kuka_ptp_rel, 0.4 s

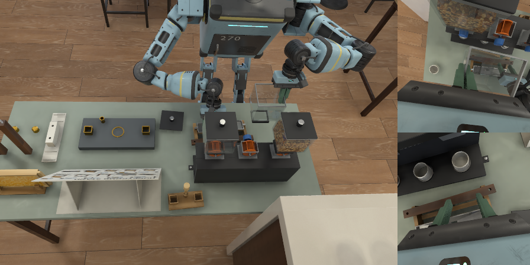R joints 74 38 -73 122 26 -89 75, 486 -139 91, 55 0 -83, 1 -100 0, 56. L joints 120 32 -77 113 85 -101 78, 477 117 323, 27 1 -96, -1 -100 -2, 3. Torso joints 431. Base. Camera 1146 -321 1210, -50 9 -86, 4 100 8

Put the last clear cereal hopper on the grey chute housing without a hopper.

R: PTP_REL {A1 -1.41, A2 19.11, A3 1.61, A4 8.71, A5 11.97, A6 12.03, A7 -13.21}
R: GRIP(46.5)
L: PTP_REL {A1 8.69, A2 -12.29, A3 -3.63, A4 -18.07, A5 3.87, A6 1.14, A7 -4.14}
L: GRIP(0.0)
